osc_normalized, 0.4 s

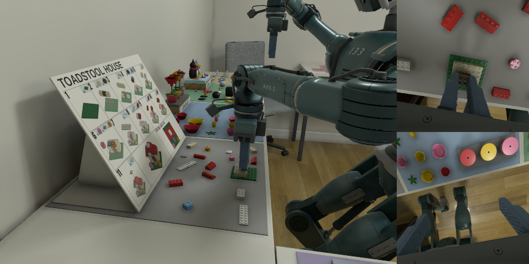R 329 -208 257, 0 0 -100, 0 -100 0, 110. L 386 256 35, 0 1 -100, -4 -100 -1, 15. Base. Camera 367 942 363, 18 -92 -35, -98 -20 1

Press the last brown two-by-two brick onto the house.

[0.000, 0.000, 0.000, 0.000, 0.000, 0.000, -1.00, -0.005, -0.015, -0.004, -0.007, -0.004, 0.021, 1.00, 0.000, 0.000, 0.000]
